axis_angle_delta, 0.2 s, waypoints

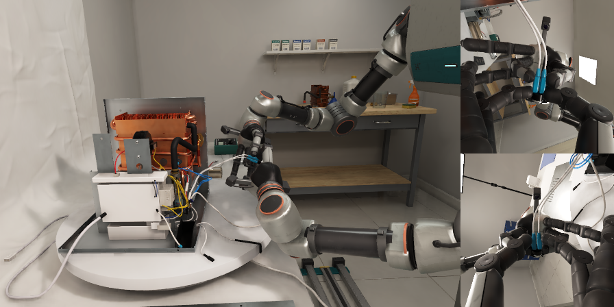R 549 16 256, -7 96 -26, 39 -21 -90, 11, tips 0 -16 145, 23 90 139, 0 13 146, -23 88 140. L 533 16 249, 25 -94 23, -29 15 94, 11, tips 0 16 129, 23 -83 143, 0 -12 131, -23 -83 143. Base. Camera 475 794 475, 16 -95 -26, -99 -16 -3

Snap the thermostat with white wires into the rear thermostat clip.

right position: 0.0 0.0 0.0; gripper: 0.0; thumb: 0.0 0.7 -0.3; index: 0.0 -0.3 0.2; middle: 0.0 -1.1 -0.5; ring: 0.0 -0.7 0.4
left position: 0.0 0.0 0.0; rotation: 0.84 0.53 0.13 0.2; gripper: 0.9; index: 0.0 0.1 0.0; middle: 0.0 0.0 0.0; ring: 0.0 0.0 0.0
base: 0.0 0.0 0.0
